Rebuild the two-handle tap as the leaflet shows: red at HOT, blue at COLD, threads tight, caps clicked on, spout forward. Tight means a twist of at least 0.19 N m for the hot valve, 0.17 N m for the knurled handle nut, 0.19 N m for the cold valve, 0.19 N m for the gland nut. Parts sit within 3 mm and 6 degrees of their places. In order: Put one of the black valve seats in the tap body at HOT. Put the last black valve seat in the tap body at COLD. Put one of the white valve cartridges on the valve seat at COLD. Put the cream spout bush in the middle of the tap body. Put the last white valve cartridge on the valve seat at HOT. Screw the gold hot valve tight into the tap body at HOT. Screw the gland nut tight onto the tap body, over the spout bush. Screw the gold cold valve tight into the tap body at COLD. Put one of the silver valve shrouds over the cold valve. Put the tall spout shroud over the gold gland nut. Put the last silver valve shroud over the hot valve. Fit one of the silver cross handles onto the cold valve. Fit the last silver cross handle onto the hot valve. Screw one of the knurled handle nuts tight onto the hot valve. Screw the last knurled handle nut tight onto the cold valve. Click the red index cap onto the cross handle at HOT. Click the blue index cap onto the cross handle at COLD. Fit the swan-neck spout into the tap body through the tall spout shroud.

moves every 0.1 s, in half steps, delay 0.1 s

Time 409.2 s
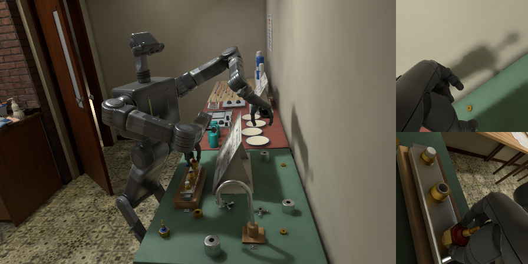C521 R476660555501600499409500459017t515524624i515567625m506545571r490540560l479540554e470606497 L561613544500600500402500521034t515487625i515419626m506457574r490460566l479461559e540546627

R501498498503616500500m500500497r500501497l500500498
R501498498503618500500
R500498497503618500500e435524421
R501498496502618501500t502528491m500500497r499501499l500501499
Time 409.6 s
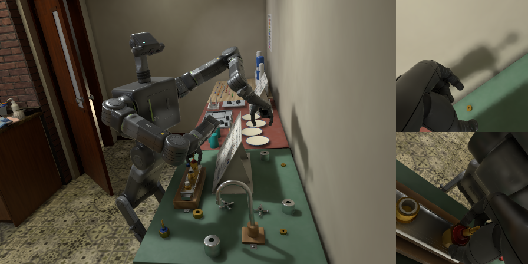C521 R476660555501600499404501529018t516524624i515567625m506546570r490541558l479540552e462611487 L561613544500600500402500521034t515487625i515419626m506457574r490460566l479461559e540546627

R501498496503618500500
R501498496503618500500
R499498494503614500500m500500497r500501499l500501499
R499498494503592500500
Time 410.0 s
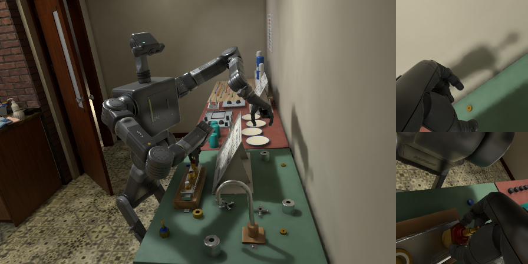C521 R476660556500600499456501590018t516524624i515567625m506547567r490541557l478541552e447615472 L561613544500600500402500521034t515487625i515419626m506457574r490460566l479461559e540546627

R498498496503568500500
R500498497501556498500
R500498497501554498500i505472489m500499498r500501500
R498498496501552498500
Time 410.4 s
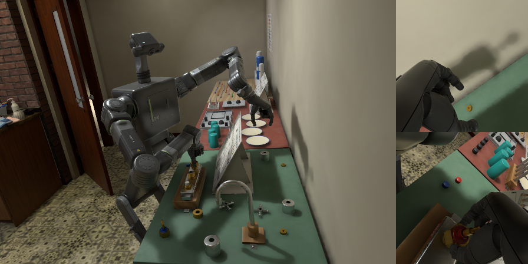C521 R476660555500600499508501600018t514524624i515568625m506547565r490542556l478541551e436618466 L561613544500600500402500521034t515487625i515419626m506457574r490460566l479461559e540546627

R499498494501550498500
R499498494501540498500
R499498494501530498500
R499498494501522498500t509528491m500499499
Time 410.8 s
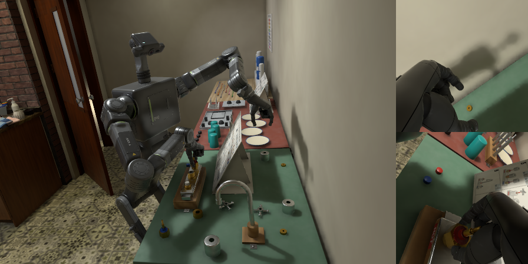C521 R476660555499600500540500592018t510524624i516568625m506547564r490543556l478541551e429622466 L561613544500600500402500521034t515487625i515419626m506457574r490460566l479461559e540546627

R499498494500520497500
R499498494500520497500
R499498494500522497500
R499498494500522500500t511528491
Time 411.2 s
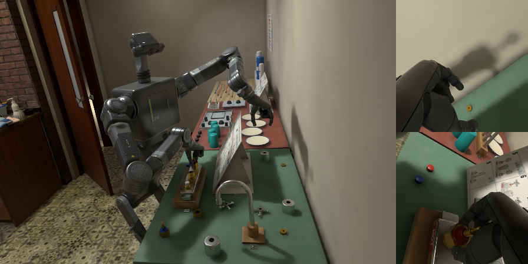C521 R476660556500600500549500587018t510524624i516567625m506547564r490543556l478541551e428624467 L561613544500600500402500521034t515487625i515419626m506457574r490460566l479461559e540546627

R499498494500522500500
R499498494500520497500
R498498499500494500500t514529491i503473490
hold
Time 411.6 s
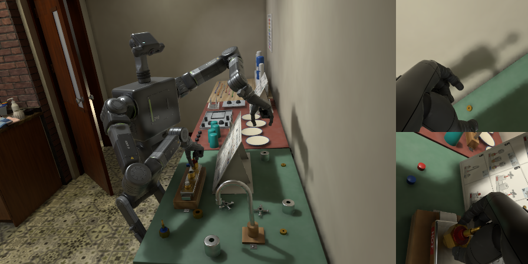C521 R476660556500600500559500580017t509524624i517567625m506546564r490543556l478541551e426626468 L561613544500600500402500521034t515487625i515419626m506457574r490460566l479461559e540546627

hold
hold
Rt512529490i500472489
R494498501501510498500
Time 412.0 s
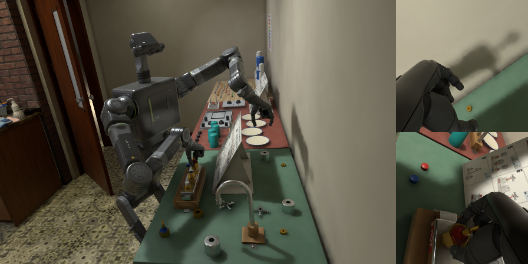C521 R477660555499600500554501584017t512524624i520567626m506546563r490543556l478541551e428625467 L561613544500600500402500521034t515487625i515419626m506457574r490460566l479461559e540546627

R493498499501522498500
R489498501501524498500t511529490i495471488
R487498503502514501500i493470487
Rt516529490i498471488
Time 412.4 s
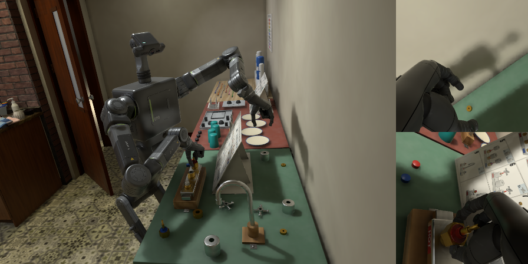C521 R476660555501600500563499577017t509525624i518568626m506546563r490543556l478541551e425628468 L561613544500600500402500521034t515487625i515419626m506457574r490460566l479461559e540546627

Rt520529489i503473490
hold
hold
hold
